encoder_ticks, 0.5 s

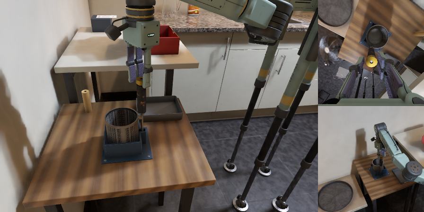R joints -72 105 80 57 -98 -107 152, 694 428 237, 0 0 -100, 66 -75 0, 36. Torso joints 618. Base. Camera 627 925 479, 3 -83 -55, -100 -6 3
1231,3244,2960,2692,936,836,3774,36,618,0,0,2048

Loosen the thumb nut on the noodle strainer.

1230,3244,2958,2693,937,838,3715,23,618,0,0,2048
